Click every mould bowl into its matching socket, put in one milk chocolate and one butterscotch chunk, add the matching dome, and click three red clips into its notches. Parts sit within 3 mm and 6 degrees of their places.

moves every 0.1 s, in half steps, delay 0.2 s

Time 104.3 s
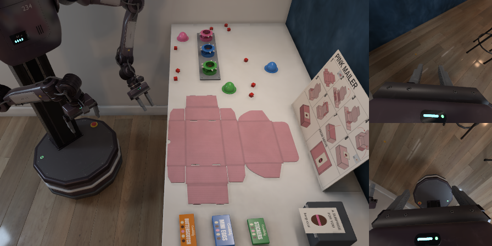C549 R392733449500600500429500430110e307708462 L450778516550571450430500429039e435663580

R497540500e502540499 L497538500e500540500
R497540500e503540500 L497540500e502542499
R498540501e503540500 L498540501e502542499
R498538501e504540499 L500536500e500540500
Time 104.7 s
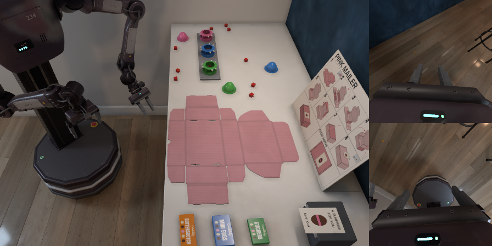C549 R391742449500600500429500430110e307717462 L450787516550571450430500429039e435672580

R499538498e504540499 L499536498e500540500
R499538498e503540500 L497538500e500540500
R497540500e503540500 L498540501e500542500
R497540500e502540499 L498540501e500542500
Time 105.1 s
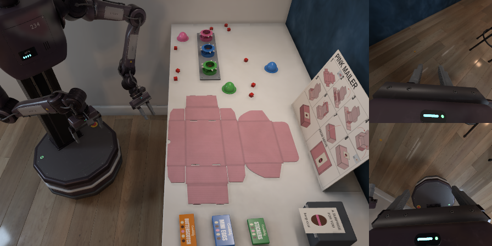C549 R392751449500600500429500430110e307726462 L450796516550571450430500429039e435681580

R497540500e502540499 L499538498e500542500
R498538501e503540500 L499536498e500540500
R498538501e503540500 L498538501e500540500
R497538500e503540500 L498538501e500540500
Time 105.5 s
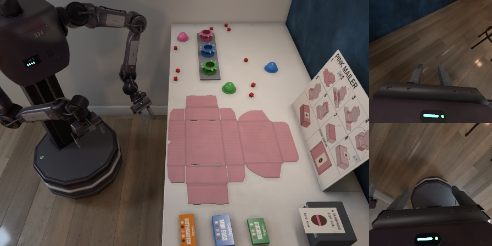C549 R392761449500600500429500430110e307735462 L450806516550571450430500429039e435690581

R497536500e503540500 L498536501e500538500
R497532500e504540499 L498532501e501536502
R500526500e506536498 L498524501e501530504
R500518500e504526499 L499518498e501522502
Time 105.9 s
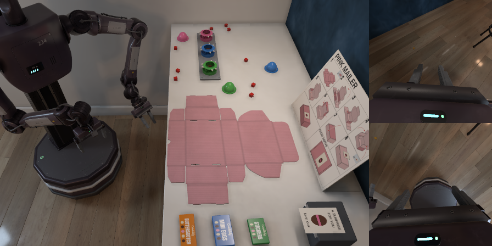C549 R391768449500600500429500430110e307744462 L450814516550571450430500429039e435699581

R497510500e503514500 L499510498e502514499
R497504500 L499504498
hold
hold
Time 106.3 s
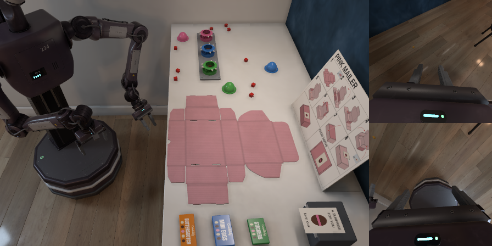C549 R391772449500600500429500429110e307748462 L450817516550571451430500429039e435701581

hold
R497502500
R497508500e502506499 L497506500e500508500
R499514498e502514499 L497514500e500516500
R500520500e503522500 L500520500e500522500
R498526501e503528500 L500526500e500528500
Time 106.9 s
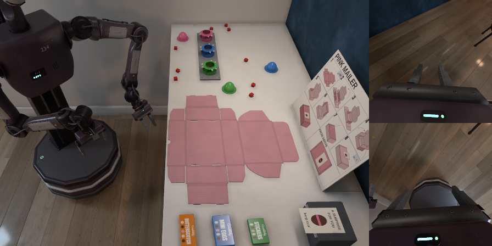C549 R391773449500600500429500430110e307749462 L450818516550571451430500429039e435703581

R497534500e502536499 L498532501e500536500
R497540500e502540499 L497540500e500542500
R500546500e500542500 L499546498e500546497
R498552501e498542501 L500552500e499550493
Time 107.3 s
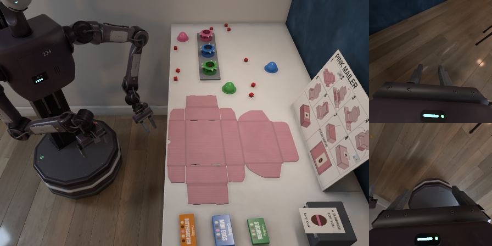C549 R391780449500600500429500430110e307757462 L450825516550571451430500429039e435711581

R497550500e498542501 L498548501e499548496
R497542500e502542499 L498540501e500542500
R497540500e502542499 L498538501e500542500
R500540500e503540500 L500540500e500542500
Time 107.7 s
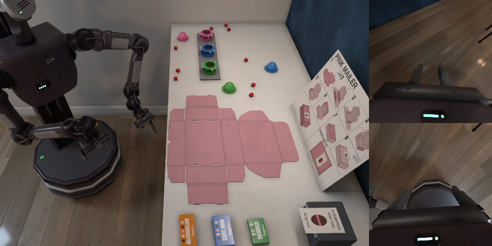C549 R391791449500600500429500430110e307766462 L450836516550571450430500429039e435721580

R500538500e503540500 L500538500e500540500
R498538501e503540500 L497538500e500540500
R497540500e500540500 L498540501e500542500
R497540500e502540499 L500538500e500542500
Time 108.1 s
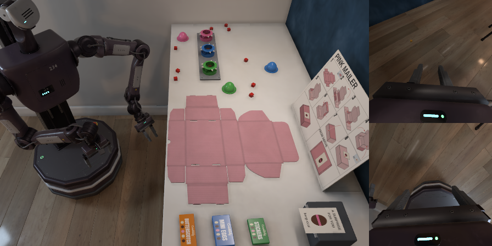C549 R392800449500600500429500430110e307775462 L450845516550571450430500429039e435730580

R499538498e503540500 L500536500e500540500
R500540500e503540500 L497538500e500542500
R498540501e503540500 L498540501e500542500
R498538501e502540499 L500538500e500540500
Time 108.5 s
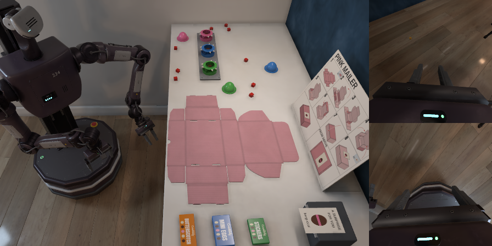C549 R391809449500600500429500429110e307784462 L450854516550571450430500429039e435739580

R499536498e502540499 L500536500e500540500
R499540498e502540499 L499540498e500542497
R498540501e500540500 L498540501e500542497
R498538501e501540502 L498538501e500540500
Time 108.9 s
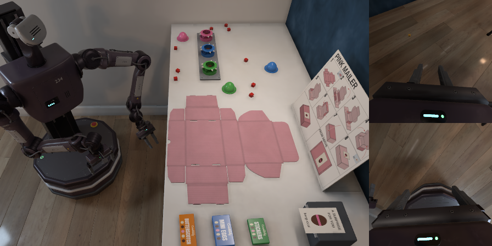C549 R391818449500600500429500430110e307793462 L450863516550571450430500429039e435748580

R500536500e503540500 L500536500e500540500
R500540500e502540499 L499538498e500542500
R497540500e500540500 L500538500e500540500
R497540500e500540500 L500540500e500542500
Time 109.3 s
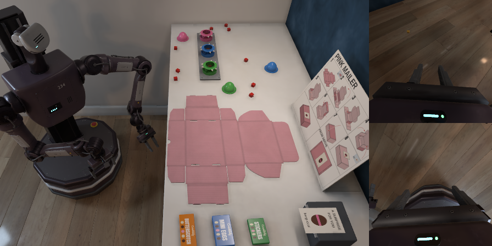C549 R392828449500600500429500430110e307802462 L450873516550571450430500429039e435757580

R500536500e503540500 L500536500e500540500
R500538500e503540500 L497536500e500540500
R499538498e502540499 L498538501e500540500
R497542500e500540500 L498540501e500542497
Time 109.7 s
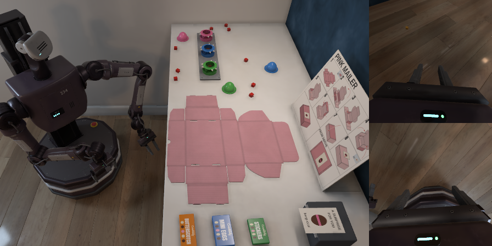C549 R392836449500600500429500429110e307811462 L450882516550571450430500429039e435766581

R498540501e500540500 L500538500e500540500
R498538501e502540499 L502538499e500540500
R500538500e502540499 L500540500e500542500
R500540500e503540500 L498540501e500542500
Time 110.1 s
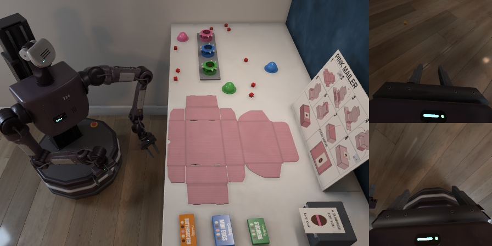C549 R391844449500600500429500430110e307820462 L450890516550571450430500429039e435775580

R500540500e501540502 L498538501e500540500
R499538498e501540502 L500536500e500540500
R499534498e503540500 L500532500e501536502
R498528501e504540499 L500526500e501532504
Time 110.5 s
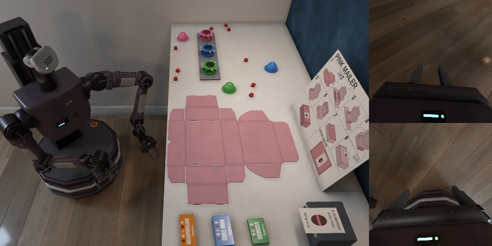C549 R391853449500600500429500429110e307829462 L450899516550571450430500429039e435784581

R498520501e504532499 L500520500e501526504
R500512500e503518500 L500512497e500516500
R500506500e502506499 L499506498
L500502500
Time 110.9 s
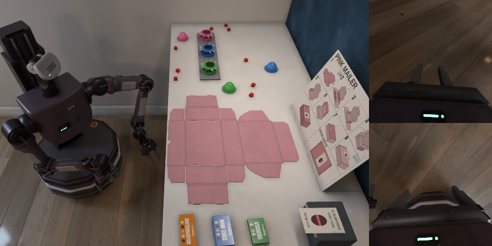C549 R391859449500600500429500430110e308836462 L450904516550571451430500429039e435789581

hold
hold
B501501500
B508503500
B519507500
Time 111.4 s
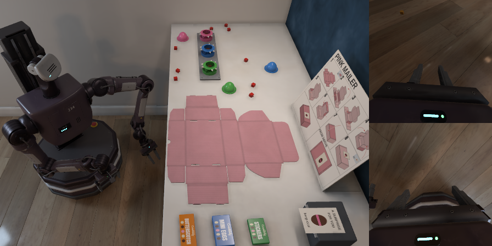C549 R391860449500600500429500430110e308836462 L450905516550571451430500429039e435789581

B530511500
B540515500
B549518500
B555520500
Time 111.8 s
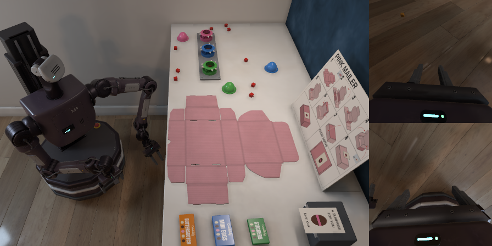C549 R401860445500600500429500430110e319836457 L459905512550571451430500429039e447789576

B558521499
B559521499
B558521500
B555520500
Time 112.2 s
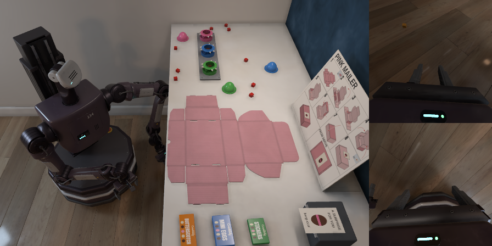C549 R427860433500600500429500430110e343836446 L486905499550571450429500429039e471789564

B549518500
B541515500
B532512500
B521508500
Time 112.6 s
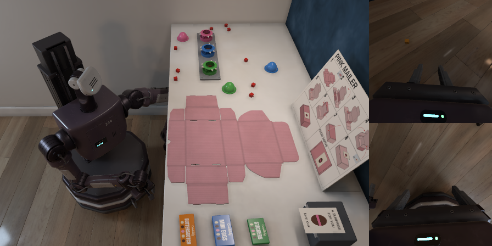C549 R447860424500600500429500430110e365836436 L505905490550571450430500429039e493789555

B510504500
hold
hold
hold
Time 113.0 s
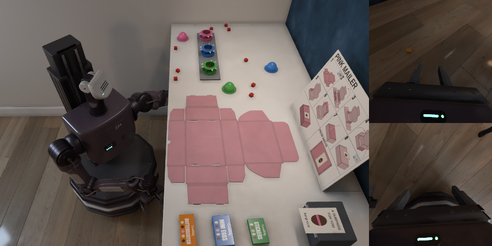C549 R455860420500600500429500430110e370836433 L513905487550571450429500429039e498789552

hold
hold
hold
L508500501
L520504502
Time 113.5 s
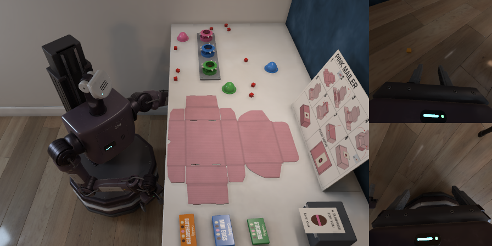C549 R454860420500600500429500430110e370836433 L513905487550571450430500429039e498789552

L542514504
L563522507
L579526507
L586528509
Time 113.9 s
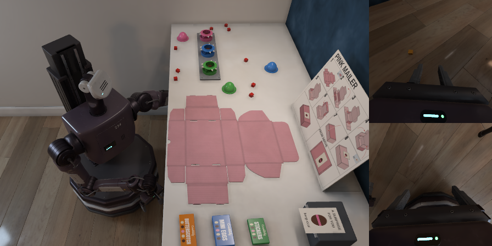C549 R454860420500600500429500430110e370836433 L519907487550571450430500429039e499790551

L581528510
L573524507
L551514505
L527506504
